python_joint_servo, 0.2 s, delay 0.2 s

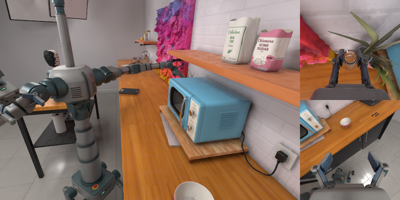R joints 0 65 64 144 -80 97 36, 303 -361 372, 78 26 -57, 20 -96 -18, 96. L joints -25 87 36 57 -101 49 4, 420 880 225, 59 46 -66, 60 -80 -1, 33. Torso joints 417. Base. Camera 906 -536 633, -48 78 -40, 85 53 1
right.servo_j([0.005, 1.134, 1.116, 2.510, -1.400, 1.691, 0.626])
right.gripper.move(0.096)
left.servo_j([-0.431, 1.525, 0.622, 1.002, -1.756, 0.847, 0.063])
left.gripper.move(0.033)
torso.move(0.417)
base.move(0.000, 0.000, 0.000)

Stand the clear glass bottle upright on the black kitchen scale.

right.servo_j([0.006, 1.130, 1.119, 2.510, -1.399, 1.695, 0.623])
left.servo_j([-0.380, 1.449, 0.739, 1.062, -1.908, 0.959, 0.067])
left.gripper.move(0.023)
